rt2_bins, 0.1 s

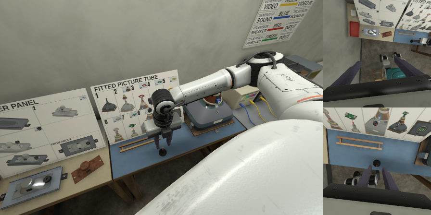R 365 -219 86, 0 -1 -100, -27 -96 1, 40. L 364 242 545, 0 0 -100, 0 -100 0, 128. Base. Head -36 46. Camera 135 -47 615, 56 -40 -72, -58 -81 0

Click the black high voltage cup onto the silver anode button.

0 128 128 125 128 128 128 175 128 128 128 128 128 128 0 128 128 128 128 128
